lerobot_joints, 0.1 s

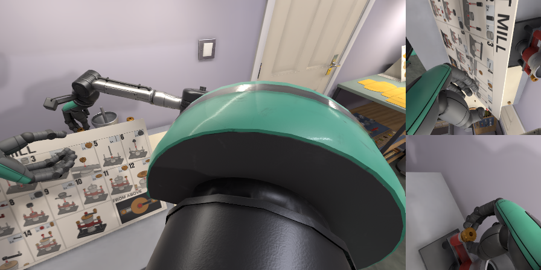R joints 52 61 -43 75 59 -57 18, 599 -466 155, 3 0 -100, 98 -17 3, 17, tips 7 30 124, 29 60 125, 12 65 125, -10 42 62, -22 41 56. L joints 82 -4 -75 66 103 -68 140, 419 -286 283, -27 -95 -17, 1 -18 98, 30, tips 15 -24 124, 21 -69 126, 4 -69 125, -12 -70 122, -28 -72 109. Torso joints 336. Base. Head -73 38. Camera 44 -83 565, 20 -76 -62, -96 -29 4
{"right_j1.pos": 51.9, "right_j2.pos": 60.7, "right_j3.pos": -42.9, "right_j4.pos": 74.6, "right_j5.pos": 58.7, "right_j6.pos": -57.1, "right_j7.pos": 17.9, "right_grip.pos": 18, "right_thumb_x.pos": 7.4, "right_thumb_y.pos": 30.1, "right_thumb_z.pos": 124.3, "right_index_x.pos": 29.3, "right_index_y.pos": 60.2, "right_index_z.pos": 125.5, "right_middle_x.pos": 11.9, "right_middle_y.pos": 64.6, "right_middle_z.pos": 124.8, "right_ring_x.pos": -10.2, "right_ring_y.pos": 41.7, "right_ring_z.pos": 62.4, "right_little_x.pos": -21.8, "right_little_y.pos": 41.0, "right_little_z.pos": 56.2, "left_j1.pos": 81.8, "left_j2.pos": -4.1, "left_j3.pos": -74.9, "left_j4.pos": 66.1, "left_j5.pos": 103.2, "left_j6.pos": -67.9, "left_j7.pos": 139.9, "left_grip.pos": 31, "left_thumb_x.pos": 15.3, "left_thumb_y.pos": -24.3, "left_thumb_z.pos": 124.3, "left_index_x.pos": 20.9, "left_index_y.pos": -69.2, "left_index_z.pos": 125.6, "left_middle_x.pos": 4.1, "left_middle_y.pos": -68.9, "left_middle_z.pos": 125.4, "left_ring_x.pos": -12.4, "left_ring_y.pos": -69.8, "left_ring_z.pos": 121.7, "left_little_x.pos": -27.5, "left_little_y.pos": -72.0, "left_little_z.pos": 109.1, "t1.pos": 336.0, "forward.pos": 0.0, "left.pos": 0.0, "turn_left.pos": 0.0, "pan.pos": -73.3, "tilt.pos": 37.8}

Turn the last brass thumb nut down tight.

{"right_j1.pos": 51.9, "right_j2.pos": 60.7, "right_j3.pos": -42.9, "right_j4.pos": 74.6, "right_j5.pos": 58.7, "right_j6.pos": -57.1, "right_j7.pos": 18.0, "right_grip.pos": 3, "right_thumb_x.pos": 16.5, "right_thumb_y.pos": 41.1, "right_thumb_z.pos": 122.2, "right_index_x.pos": 25.3, "right_index_y.pos": 55.2, "right_index_z.pos": 123.5, "right_middle_x.pos": 8.9, "right_middle_y.pos": 57.6, "right_middle_z.pos": 122.8, "right_ring_x.pos": -10.2, "right_ring_y.pos": 41.7, "right_ring_z.pos": 62.6, "right_little_x.pos": -21.5, "right_little_y.pos": 41.0, "right_little_z.pos": 56.2, "left_j1.pos": 81.8, "left_j2.pos": -4.1, "left_j3.pos": -74.9, "left_j4.pos": 66.1, "left_j5.pos": 103.2, "left_j6.pos": -67.9, "left_j7.pos": 139.9, "left_grip.pos": 31, "left_thumb_x.pos": 15.2, "left_thumb_y.pos": -24.4, "left_thumb_z.pos": 124.0, "left_index_x.pos": 20.9, "left_index_y.pos": -68.4, "left_index_z.pos": 125.1, "left_middle_x.pos": 4.1, "left_middle_y.pos": -68.9, "left_middle_z.pos": 125.4, "left_ring_x.pos": -12.4, "left_ring_y.pos": -69.7, "left_ring_z.pos": 121.7, "left_little_x.pos": -27.5, "left_little_y.pos": -71.9, "left_little_z.pos": 109.1, "t1.pos": 336.0, "forward.pos": 0.0, "left.pos": 0.0, "turn_left.pos": 0.0, "pan.pos": -73.2, "tilt.pos": 37.8}
